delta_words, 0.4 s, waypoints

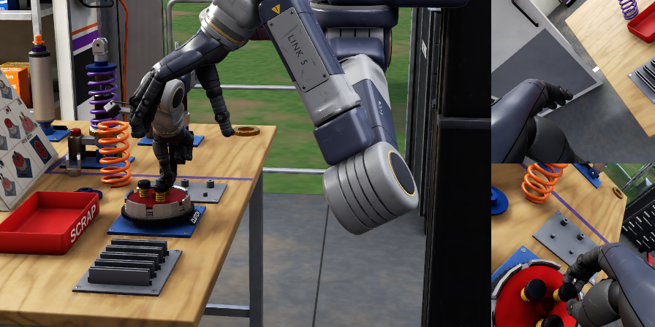R -167 516 1611, 1 100 1, 5 -1 100, 12, tips 7 35 122, 25 62 125, 6 61 123, -10 43 56, -22 42 51. L -86 275 1088, 0 100 0, 99 0 -15, 96, tips 15 12 123, 21 -106 124, 4 -106 125, -13 -107 122, -28 -104 102. Base. Camera 603, 0 29 96, 100 1 0

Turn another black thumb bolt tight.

R right 0 tipaway 0 close 12t520525489i496484494m500492497r500500500l501500501 L right 0 B500500500
